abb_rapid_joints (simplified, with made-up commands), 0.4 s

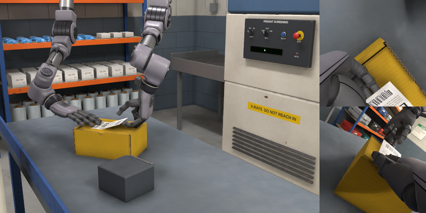R joints 15 0 53 60 -62 -99, 449 -101 50, 11 28 -95, 31 90 30, 31, tips 55 104 75, 30 144 96, 5 155 100, -20 144 98, -44 122 85. L joints 34 -7 39 20 -80 74, 516 80 133, -25 -86 -45, -11 -43 90, 22, tips 15 -29 124, 22 -66 126, 5 -66 125, -11 -40 66, -27 -38 60. Torso joints 704. Base. Camera 1759 307 505, -96 -7 -26, -8 100 -1
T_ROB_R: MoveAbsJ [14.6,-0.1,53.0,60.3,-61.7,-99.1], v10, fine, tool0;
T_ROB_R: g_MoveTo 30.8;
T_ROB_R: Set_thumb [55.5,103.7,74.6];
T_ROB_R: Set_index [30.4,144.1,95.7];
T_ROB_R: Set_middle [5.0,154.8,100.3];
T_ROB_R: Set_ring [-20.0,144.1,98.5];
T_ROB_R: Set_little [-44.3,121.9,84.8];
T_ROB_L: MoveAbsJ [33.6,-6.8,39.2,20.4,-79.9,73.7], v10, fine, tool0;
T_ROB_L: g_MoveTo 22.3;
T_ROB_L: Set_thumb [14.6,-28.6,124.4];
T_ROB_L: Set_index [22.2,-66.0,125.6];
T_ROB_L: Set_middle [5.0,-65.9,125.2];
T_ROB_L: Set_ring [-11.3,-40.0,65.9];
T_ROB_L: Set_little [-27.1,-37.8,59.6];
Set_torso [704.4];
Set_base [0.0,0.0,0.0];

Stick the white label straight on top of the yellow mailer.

T_ROB_R: MoveAbsJ [11.5,-1.0,60.2,53.7,-63.4,-92.7], v80, fine, tool0;
T_ROB_R: g_MoveTo 16.3;
T_ROB_R: Set_thumb [55.4,103.7,74.6];
T_ROB_R: Set_index [28.4,131.0,109.0];
T_ROB_R: Set_middle [5.0,138.4,115.8];
T_ROB_R: Set_ring [-20.0,140.2,101.4];
T_ROB_R: Set_little [-44.6,121.9,84.8];
T_ROB_L: MoveAbsJ [33.4,-6.1,40.0,20.2,-80.4,73.6], v20, fine, tool0;
T_ROB_L: g_MoveTo 24.7;
T_ROB_L: Set_thumb [14.7,-29.0,124.5];
T_ROB_L: Set_index [22.1,-64.0,124.2];
T_ROB_L: Set_middle [5.0,-72.9,126.2];
T_ROB_L: Set_ring [-11.4,-40.0,66.0];
T_ROB_L: Set_little [-27.3,-37.8,59.7];
Set_base [0.1,0.1,0.0];
